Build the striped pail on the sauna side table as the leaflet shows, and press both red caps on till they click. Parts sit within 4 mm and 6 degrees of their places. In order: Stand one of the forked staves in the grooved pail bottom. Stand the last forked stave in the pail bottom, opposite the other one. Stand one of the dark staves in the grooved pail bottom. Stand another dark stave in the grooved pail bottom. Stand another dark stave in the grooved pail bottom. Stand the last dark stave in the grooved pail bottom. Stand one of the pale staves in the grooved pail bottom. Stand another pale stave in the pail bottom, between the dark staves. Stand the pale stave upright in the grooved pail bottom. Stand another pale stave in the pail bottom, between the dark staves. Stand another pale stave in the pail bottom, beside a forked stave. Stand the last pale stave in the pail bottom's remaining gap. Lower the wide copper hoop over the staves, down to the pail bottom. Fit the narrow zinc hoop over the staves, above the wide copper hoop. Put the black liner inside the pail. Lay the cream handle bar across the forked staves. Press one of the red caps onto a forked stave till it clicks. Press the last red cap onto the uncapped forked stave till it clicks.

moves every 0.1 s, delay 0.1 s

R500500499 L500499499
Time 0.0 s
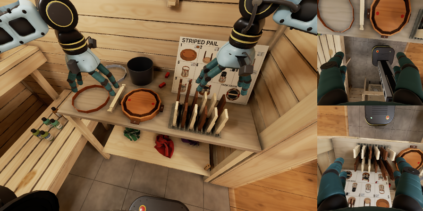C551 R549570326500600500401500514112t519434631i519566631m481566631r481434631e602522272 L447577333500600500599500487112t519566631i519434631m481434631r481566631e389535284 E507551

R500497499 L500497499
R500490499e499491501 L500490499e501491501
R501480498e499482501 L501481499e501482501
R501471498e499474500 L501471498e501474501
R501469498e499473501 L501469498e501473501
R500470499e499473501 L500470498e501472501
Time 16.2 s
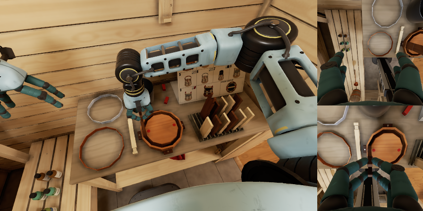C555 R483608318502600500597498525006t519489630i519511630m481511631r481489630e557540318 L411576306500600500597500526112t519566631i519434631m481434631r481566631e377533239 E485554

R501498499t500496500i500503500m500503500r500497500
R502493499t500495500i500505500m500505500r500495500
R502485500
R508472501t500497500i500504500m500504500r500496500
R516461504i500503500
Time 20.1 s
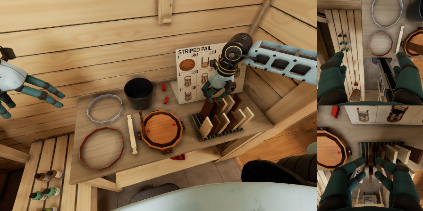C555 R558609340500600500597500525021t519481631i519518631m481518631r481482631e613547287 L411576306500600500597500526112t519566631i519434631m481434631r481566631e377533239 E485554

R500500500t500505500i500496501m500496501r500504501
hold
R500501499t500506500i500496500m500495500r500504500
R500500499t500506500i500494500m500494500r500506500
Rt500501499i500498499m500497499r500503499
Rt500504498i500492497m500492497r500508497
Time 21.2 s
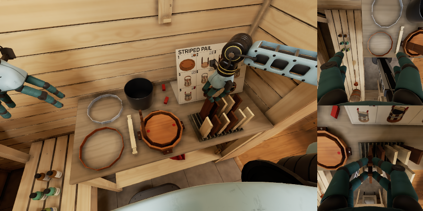C555 R558609340500600500597500525006t519489630i519511630m481511630r481489630e613547287 L411576306500600500597500526112t519566631i519434631m481434631r481566631e377533239 E485554

R490457495e496487504
R475456490
R458463484
R445479479500500499500
R439494477
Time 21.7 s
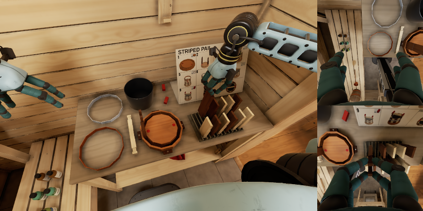C555 R549593337500600500597500525006t519489630i519511630m481511630r481489630e609542293 L411576306500600500597500526112t519566631i519434631m481434631r481566631e377533239 E485554

R440507477500500499500
R445514478
R459519483
R474521488e481500515
R488518493
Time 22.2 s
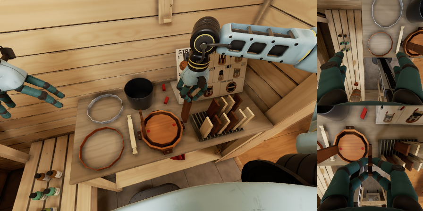C555 R527597329502600501597498525006t519489630i519511630m481511630r481489630e598540304 L411576306500600500597500526112t519566631i519434631m481434631r481566631e377533239 E485554

R496512497
R500506498
hold
hold
R500500499
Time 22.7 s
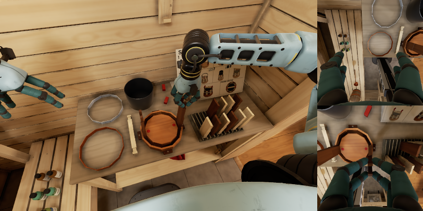C555 R525601328502600500597498525006t519489630i519511630m481511630r481489630e597540304 L411576306500600500597500526112t519566631i519434631m481434631r481566631e377533239 E485554

hold
hold
hold
R499500499
R498501500
R498503500
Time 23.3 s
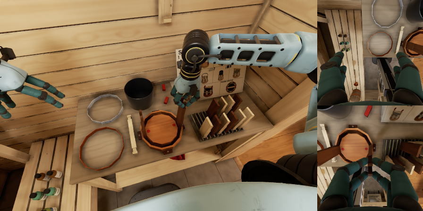C555 R524602328501600500597498525006t519489630i519511630m481511630r481489630e596540305 L411576306500600500597500526112t519566631i519434631m481434631r481566631e377533239 E485554

R499505499
R500508499
R501511498
R501514499
R501515499
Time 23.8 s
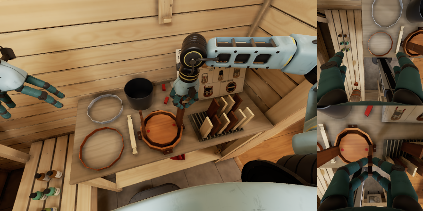C555 R524606328502600500597498525006t519489630i519511630m481511630r481489630e596542305 L411576306500600500597500526112t519566631i519434631m481434631r481566631e377533239 E485554

R501511499
hold
hold
hold
R500500499t500505498i500492497m500493497r500507497
Rt500502499i500497499m500498499r500502499
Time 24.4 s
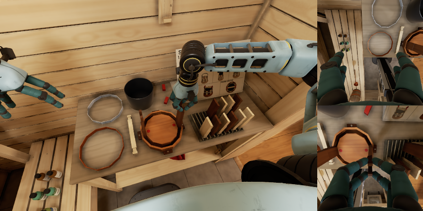C555 R524609328501600500597498525007t519489630i519512631m481511630r481489630e596543305 L411576306500600500597500526112t519566631i519434631m481434631r481566631e377533239 E485554

Rt500499500i500501500m500501500r500499500
R501498499t500497500i500503500m500503500r500497500
R501493499t500495500i500505500m500505500r500495500
R502487499t500494500i500506500m500506500r500494500
R508478497
R518473495t500497501
R534480492
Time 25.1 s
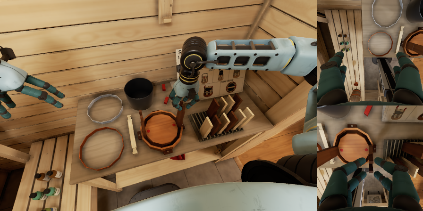C555 R525604328501600501597499525020t519482630i519518631m481518631r481482630e598541303 L411576306500600500597500526112t519566631i519434631m481434631r481566631e377533239 E485554

R548492489
R557505488499500500500
R561513487r500500501
R562521486499500500500
R560526486
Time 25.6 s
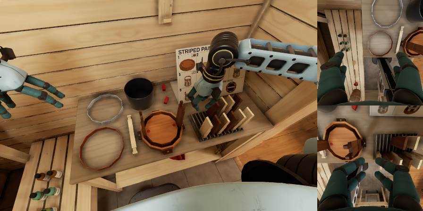C555 R546603324500600500597499525022t519481631i519519631m481518631r481481631e614546285 L411576306501600500597500526112t519566631i519434631m481434631r481566631e377533239 E485554

R552532487
R541535490
R525531494
R512524496500500500500
R504514498
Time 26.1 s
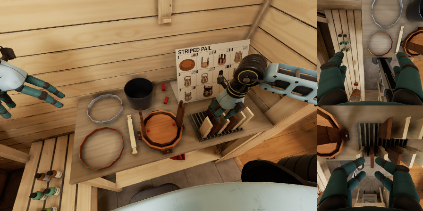C555 R564616320500600500597500525022t519481631i519519631m481518631r481482631e621551270 L411576306500600500597500526112t519566631i519434631m481434631r481566631e377533239 E485554

hold
hold
hold
hold
hold
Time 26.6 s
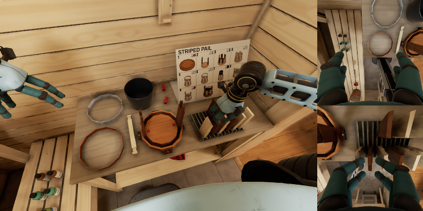C555 R564618320500600500597500525022t519481631i519519631m481518631r481482631e621551270 L411576306500600500597500526112t519566631i519434631m481434631r481566631e377533239 E485554

R499505500
R499511500
R499516500
R499516500
R500511499
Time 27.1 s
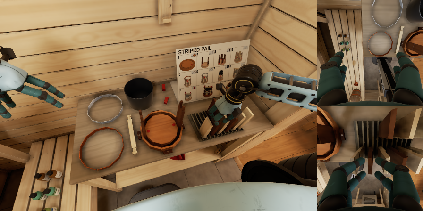C555 R564623320500600500597500525022t519481631i519519631m481518631r481482631e621551272 L411576306500600500597500526112t519566631i519434631m481434631r481566631e377533239 E485554

R500506499
hold
hold
hold
Rt500506500i500496501m500496501r500506500
R500500499
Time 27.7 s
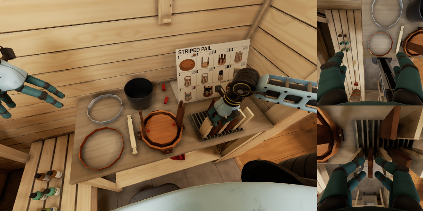C555 R564625320500600500597500525020t519482631i519518631m481518631r481482631e621551272 L411576306500600500597500526112t519566631i519434631m481434631r481566631e377533239 E485554

Rt500506499i500495500m500496500r500506499
Rt500506500i500494500m500495500r500506500
R500500499t500504500i500494500m500494500r500504500
R500499499t500503499i500494498m500494498r500506498
R500494499t500508495i500486493m500486493r500514493
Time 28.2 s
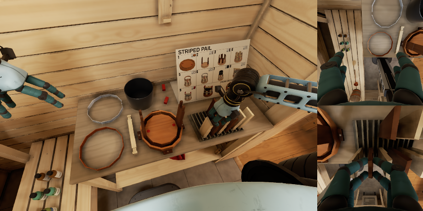C555 R564625320500600500597500525008t519489631i519513632m481513632r481489632e621551272 L411576306500600500597500526112t519566631i519434631m481434631r481566631e377533239 E485554

R500486499t500512494i500481490m500481490r500519490
R500471499t500511495i500483492m500483492r500517491
R500457499t500513494i500480490m500480490r500520489
R500441499i500479489m500479489r500521488
R499431500500499500500
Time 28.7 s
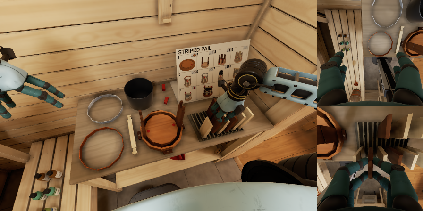C555 R564612320500600500597500525005t519490630i519511631m481511631r481491630e621550269 L411576306500600500597500526112t519566631i519434631m481434631r481566631e377533239 E485554

R495426502499495500500
R489428508499490499500
R474444521499477499500e481482543
R460464533500464499500e471475556
R448488542500453499500
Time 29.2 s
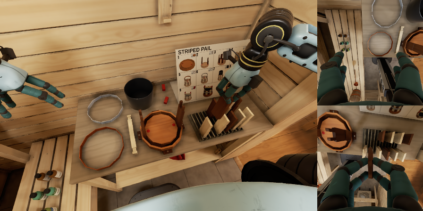C555 R557586326500600500589500546005t519490630i519511631m481511631r481491630e616545281 L411576307500600500597500526112t519566631i519434631m481434631r481566631e377533239 E485554

R443505545501449499500
R438516541501446500500
R435520534501445501500
R432521523501444501500
R429521513501444501500
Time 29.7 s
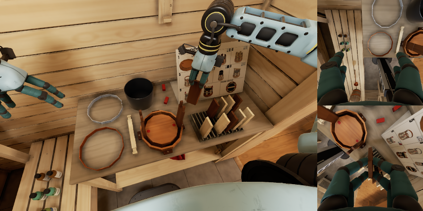C555 R532591343502600500532500595005t519490630i519511631m481511631r481491630e597539304 L411576306500600500597500526112t519566631i519434631m481434631r481566631e377533239 E485554

R427521502502444502500e446501532
R426522493502445502500
R427524486502446502500
R431527483501449501500
R441534484501457501500
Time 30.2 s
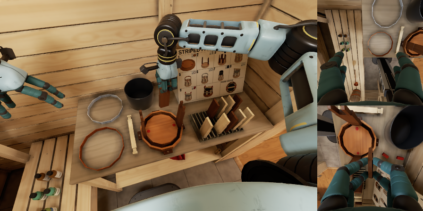C555 R499602341501600501449499586005t519490630i519511631m481511631r481491630e574541316 L411576306500600500597500526112t519566631i519434631m481434631r481566631e377533239 E485554

R455539487500467501500
R472538491500479502500
R486531494
R496521497501496502500
R500514498
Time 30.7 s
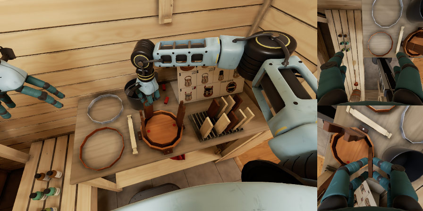C555 R489615338499600501430499572005t519490630i519511631m481511631r481491630e563548318 L412576306500600500597500526112t519566631i519434631m481434631r481566631e377533238 E485554

hold
hold
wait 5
R502499499
Rm500478488
hold
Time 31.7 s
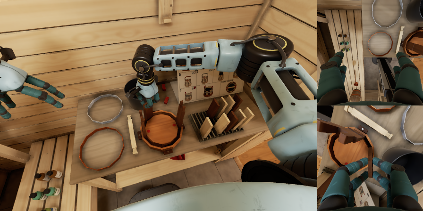C555 R489616338499600501430498571005t519490630i519511631m481511631r481491630e563548318 L411576306500600500597500526112t519566631i519434631m481434631r481566631e377533239 E485554

hold
R501500500
R501501501
R501503501
R501505501
R501508500
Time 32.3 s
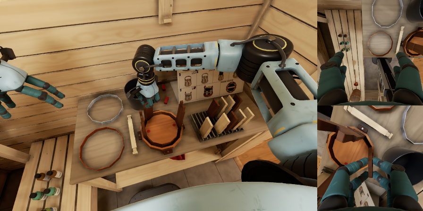C555 R489617339499600501430498571005t519490630i519511631m481511630r481491630e563549318 L411576306500600500597500526112t519566631i519434631m481434631r481566631e377533239 E485554

R502511499
R502514499
R502515499
R501512499
hold
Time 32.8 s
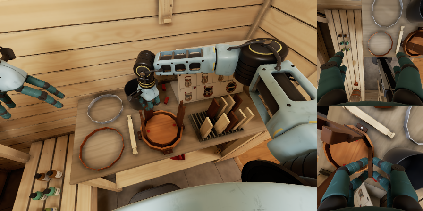C555 R489623339499600501430498571005t519490630i519511630m481511630r481491630e563552318 L411576306500600500597500526112t519566631i519434631m481434631r481566631e377533239 E485554

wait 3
Rt500510496i500484492m500483492r500516492
R501503499t500503499i500494498m500494498r500506498
R501502499t500499500i500501500m500501500r500499500
R501501499t500497500i500503500m500503500r500497500
R501495499t500495500i500505500m500505500r500495500
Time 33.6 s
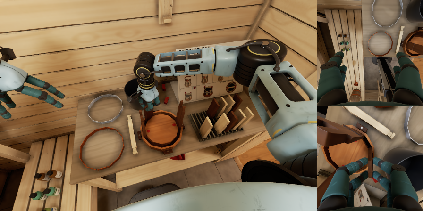C555 R489623339499600501430498571009t519488630i519513631m481513631r481489630e562552319 L411576306500600500597500526112t519566631i519434631m481434631r481566631e377533239 E485554

R502486500t500493500i500506500m500506500r500493500
R503469499500501500500m500504500
R506455499500503500500e507478499
R516444500500511500500t500499500i500501500e515472497
R528440501500521500500t500500501
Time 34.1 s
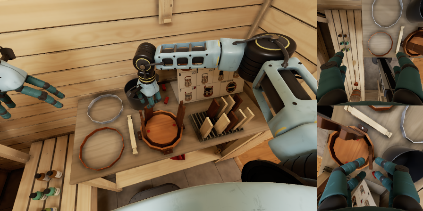C555 R491610339498600502433498574021t519481630i519519631m481518631r481482631e565545318 L411576306501600500597500526112t519566631i519434631m481434631r481566631e377533239 E485554

R547451502499535499500
R562466503499546499500
R572487503499553499500
R576502504499556499500
R577514503499557500500
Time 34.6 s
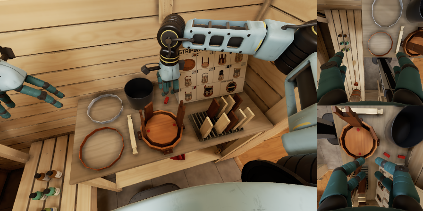C555 R515597340500600502489498599021t519482631i519519631m481518631r481482631e586540311 L411575306501600500597500526112t519566631i519434631m481434631r481566631e377533239 E485554

R576520503499557500500
R576524503499557500500e549512464
R576525503498557499500e543512463
R576525503499557499500e539512461
R574526503499556499500e532511462
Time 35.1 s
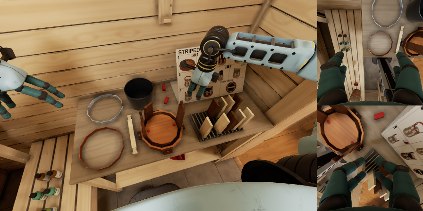C555 R546607342500600500566500575021t519482631i519519631m481518631r481482631e607546295 L411576306501600500597500526112t519566631i519434631m481434631r481566631e377533239 E485554

R568525503500551499500
R558523502500544500500
R540520501500530500500
R522517500500517499500
R508511499
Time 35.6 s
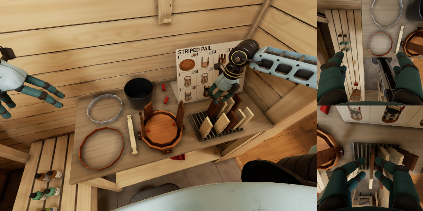C555 R568617343499600500596501527021t519482631i519519631m481518631r481482631e615549284 L411576306500600500597500526112t519566631i519434631m481434631r481566631e377533239 E485554

R502506499500502499500
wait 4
R500499499
R499499499
hold
R499499499
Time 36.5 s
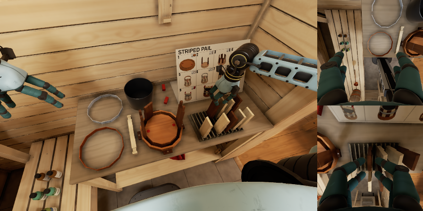C555 R569618343500600500597500525021t519482631i519519631m481518631r481482631e615549284 L411576306500600500597500526112t519566631i519434631m481434631r481566631e377533239 E485554

hold
hold
R499505499
R498511500
R498516500
R498516499
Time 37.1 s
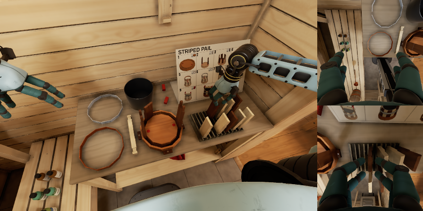C555 R568620343500600500597500525021t519482631i519519631m481518631r481482631e615550285 L411576306500600500597500526112t519566631i519434631m481434631r481566631e377533239 E485554

R499511499
hold
hold
hold
R500500499t500505500i500495500m500496500r500504500
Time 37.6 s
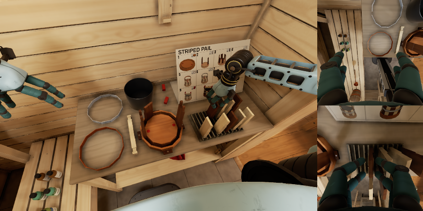C555 R568624343500600500597500525021t519482631i519519631m481518631r481482631e614550285 L411576306500600500597500526112t519566631i519434631m481434631r481566631e377533239 E485554

R500501499
Rt500505499m500496500
Rt500505499i500495500m500496500r500504500
Rt500504500i500495500m500496500
R500498499m500496500r500504500
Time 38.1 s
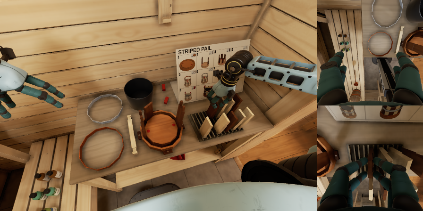C555 R568625343500600500597500525008t519488631i519513631m481513631r481487631e614550285 L411576306500600500597500526112t519566631i519434631m481434631r481566631e377533239 E485554

R500493499t500498500i500501500m500496500r500504500
R500484499t500505497i500491496m500493497r500507497
R500468499t500511495i500482492m500485493r500515493
R499453498500501500500t500516492i500476487m500478488r500521488
R496437495500503500500t500515493i500477488
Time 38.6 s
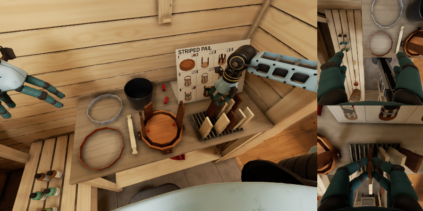C555 R568616343500600500597500525005t519490630i519511631m481511630r481489630e615549283 L411576306500600500597500526112t519566631i519434631m481434631r481566631e377533239 E485554

R493428492500507500500i500478488
R486425485499514500500r500520490
R478430477499522499500
R465452465499535499500
R454476455499546499500e493489510
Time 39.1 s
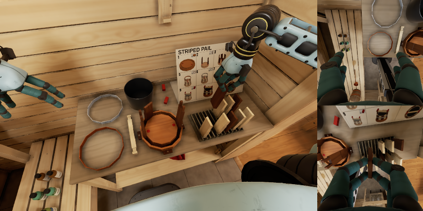C555 R561587337500600501600500501005t519490630i519511631m481511630r481490630e615545283 L411576306500600500597500526112t519566631i519434631m481434631r481566631e377533239 E485554

R446500448499554500500e491490513
R441513448499557500500
R438520450498558500500
R435522455498558500500
R431522461498558501500
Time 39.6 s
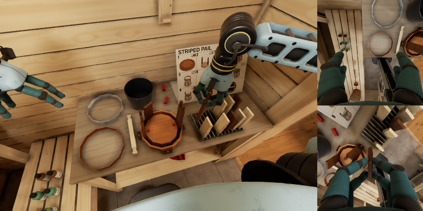C555 R537591317501600500570499429005t519490630i519511631m481511630r481490630e608541293 L411576306500600500597500526112t519566631i519434631m481434631r481566631e377533239 E485554

R428523465499558501500e444487549
R427524470499558501500e435488547
R428528473499556501500
R437534477499549502500
R449540481500539502500
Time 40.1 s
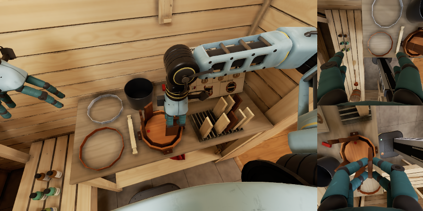C555 R507602305501600498496498400005t519490630i519511631m481511630r481490630e582537312 L411576306500600500597500526112t519566631i519434631m481434631r481566631e377533239 E485554

R468540487500525502500
R483534492500514501500
R495524496
R499515498
hold
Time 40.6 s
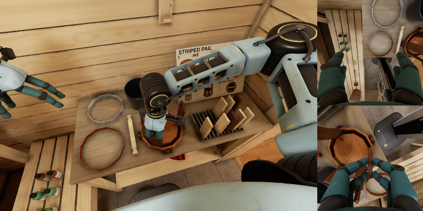C555 R498615302500600498473498404005t519490630i519511631m481511630r481490630e571542317 L411576306500600500597500526112t519566631i519434631m481434631r481566631e377533239 E485554

R501503499
R501501499500500501500
hold
hold
hold
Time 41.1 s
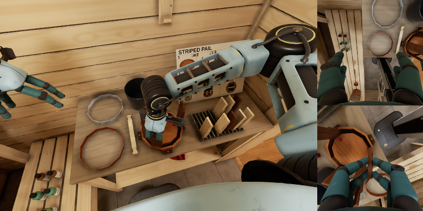C555 R498616302499600498473498404005t519490630i519511631m481511630r481490630e572543317 L411576306500600500597500526112t519566631i519434631m481434631r481566631e377533239 E485554

hold
hold
R502500499
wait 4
R500500500
R500501501
R500503501
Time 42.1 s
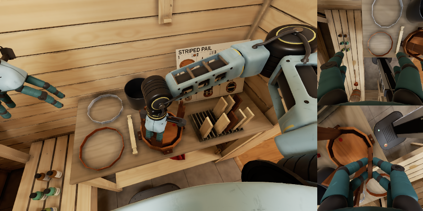C555 R498617302499600498473498404005t519490630i519511631m481511630r481490630e572543317 L411576306500600500597500526112t519566631i519434631m481434631r481566631e377533239 E485554

R501505500
R501509500
R501512499
R501514499
R501515499
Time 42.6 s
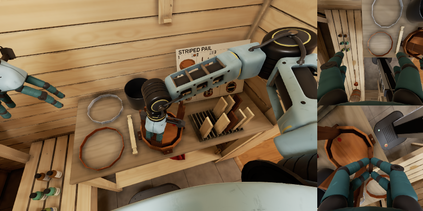C555 R498620303499600498473498404000t519495628i519505628m481505628r481495628e571545317 L411576306500600500597500526112t519566631i519434631m481434631r481566631e377533239 E485554

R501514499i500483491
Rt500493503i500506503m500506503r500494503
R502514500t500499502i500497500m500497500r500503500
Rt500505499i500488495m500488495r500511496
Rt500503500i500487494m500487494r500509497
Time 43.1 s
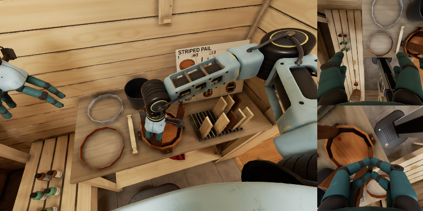C555 R498620304499600499473499404000t519496627i519507629m481507629r481496627e571545318 L411576307500600500597500526112t519566631i519434631m481434631r481566631e377533240 E485554

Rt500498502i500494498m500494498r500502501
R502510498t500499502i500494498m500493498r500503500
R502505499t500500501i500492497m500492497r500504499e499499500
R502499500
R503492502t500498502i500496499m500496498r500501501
